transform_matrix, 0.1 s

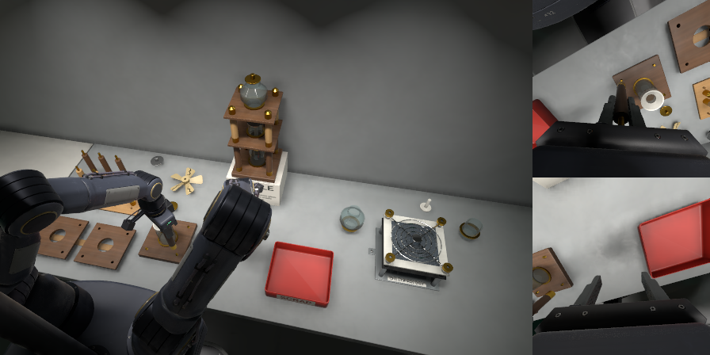R 382 -278 981, 1 0 -100, -23 -97 0, 72. L 355 -35 976, 0 0 -100, 51 86 0, 21. Base. Camera -119 -472 1887, 63 15 -77, 21 -98 -2
right matrix: 0.972 -0.234 0.007 0.382 -0.234 -0.972 0.003 -0.278 0.006 -0.005 -1.000 0.981; gripper: 0.072
left matrix: -0.858 0.514 0.001 0.355 0.514 0.858 -0.004 -0.035 -0.003 -0.002 -1.000 0.976; gripper: 0.021
base: 0.000 0.000 0.000

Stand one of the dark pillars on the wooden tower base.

right matrix: 0.972 -0.234 0.007 0.382 -0.234 -0.972 0.003 -0.278 0.006 -0.004 -1.000 0.981
left matrix: -0.858 0.514 0.001 0.355 0.514 0.858 -0.003 -0.034 -0.003 -0.002 -1.000 0.959; gripper: 0.000
